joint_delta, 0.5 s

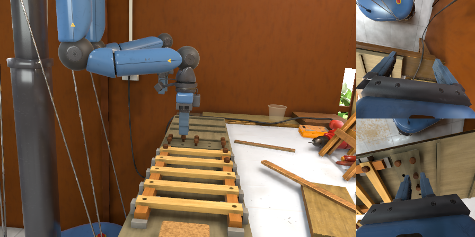R joints -3 -7 103 0 -96 16, 391 -198 86, 0 0 -100, 22 98 0, 25. L joints 18 -9 114 0 -105 -30, 364 305 137, 0 -1 -100, 21 98 -1, 94. Torso joints 814. Base. Camera 241 -1128 349, 13 96 -24, 99 -13 4

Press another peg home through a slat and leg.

R500501475500524500501 B500500500
